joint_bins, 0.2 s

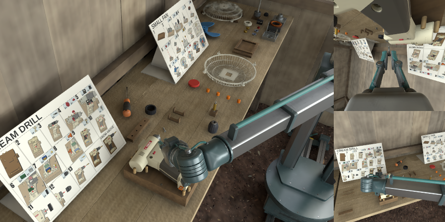R joints 28 89 221 221 -57 -102 -92, 718 -567 146, -57 -62 -54, 79 -59 -15, 8. Torso joints 607. Base. Camera 1345 -275 920, -67 -31 -67, -46 89 5

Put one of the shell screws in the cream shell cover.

126 120 136 136 102 129 147 1 128 128 128 128
